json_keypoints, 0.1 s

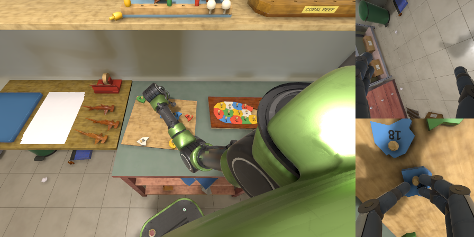R 624 -273 43, 0 0 -100, -51 86 0, 13, tips 0 -16 145, 12 15 146, -12 13 147. L 189 526 2, 59 14 -80, -72 -36 -60, 126, tips 0 75 145, 12 -74 147, -12 -74 147. Base. Head -32 56. Camera 93 -37 819, 47 -30 -83, -53 -85 0
{"right": {"points": [624.7, -272.5, 163.0, 632.8, -286.8, 43.0, 616.1, -258.4, 43.0], "thumb": [0.0, -16.0, 145.1], "index": [11.5, 15.0, 146.4], "middle": [-11.5, 13.1, 146.7]}, "left": {"points": [117.7, 509.7, 97.5, 136.0, 500.0, -41.5, 241.2, 552.1, 45.5], "thumb": [0.0, 75.2, 145.4], "index": [11.5, -74.1, 146.5], "middle": [-11.5, -74.1, 146.5]}, "base": [0.0, 0.0, 0.000], "head": [-0.557, 0.977]}

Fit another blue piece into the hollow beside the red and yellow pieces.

{"right": {"points": [624.6, -271.7, 159.0, 630.9, -282.9, 39.0, 618.0, -260.8, 39.0], "thumb": [0.0, -12.0, 145.1], "index": [11.5, 11.0, 146.3], "middle": [-11.5, 8.2, 146.7]}, "left": {"points": [117.8, 509.5, 97.6, 136.0, 499.8, -41.3, 241.2, 551.9, 45.6]}, "base": [0.0, 0.1, 0.000]}
